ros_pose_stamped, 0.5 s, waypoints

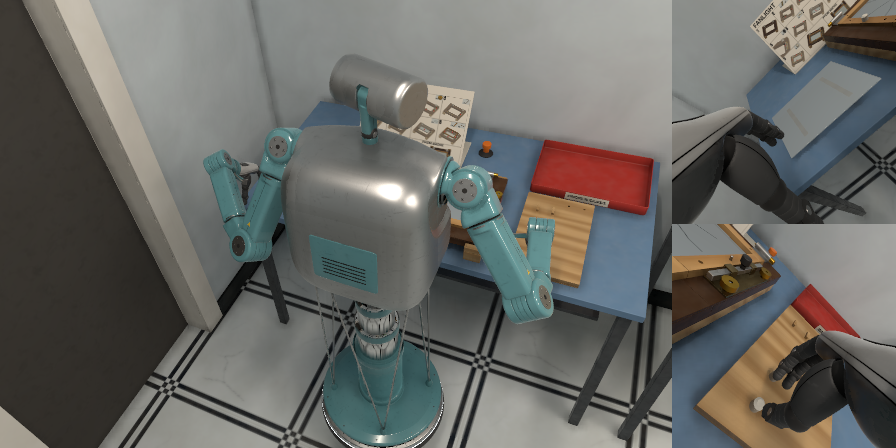R 316 -393 78, 1 0 -100, 100 2 1, 29, tips 15 24 124, 24 69 125, 6 69 125. L 151 490 196, 0 0 -100, -100 0 0, 96, tips 15 12 123, 21 -106 124, 4 -106 125. Base. Camera -904 -436 1401, 60 36 -72, 42 -90 -9
right_pose: {position: {x: 0.3160, y: -0.3927, z: 0.0782}, orientation: {x: 0.700, y: 0.714, z: 0.001, w: 0.003}}
right_gripper: {position: 0.0294}
right_thumb: {thumb_x: 0.0150, thumb_y: 0.0245, thumb_z: 0.1243}
right_index: {index_x: 0.0242, index_y: 0.0691, index_z: 0.1252}
right_middle: {middle_x: 0.0061, middle_y: 0.0686, middle_z: 0.1255}
left_pose: {position: {x: 0.1507, y: 0.4900, z: 0.1956}, orientation: {x: -0.707, y: 0.707, z: 0.000, w: 0.000}}
left_gripper: {position: 0.0960}
left_thumb: {thumb_x: 0.0152, thumb_y: 0.0120, thumb_z: 0.1231}
left_index: {index_x: 0.0212, index_y: -0.1057, index_z: 0.1242}
left_middle: {middle_x: 0.0041, middle_y: -0.1062, middle_z: 0.1253}
base: {forward: 0.0000, left: 0.0000, turn_left: 0.000}

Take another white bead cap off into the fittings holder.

right_pose: {position: {x: 0.4231, y: -0.2354, z: 0.1448}, orientation: {x: 0.628, y: 0.779, z: -0.001, w: 0.001}}
right_thumb: {thumb_x: 0.0148, thumb_y: 0.0246, thumb_z: 0.1243}
right_index: {index_x: 0.0239, index_y: 0.0697, index_z: 0.1252}
right_middle: {middle_x: 0.0061, middle_y: 0.0691, middle_z: 0.1246}
left_pose: {position: {x: 0.1508, y: 0.4901, z: 0.1955}, orientation: {x: -0.707, y: 0.707, z: 0.000, w: 0.000}}
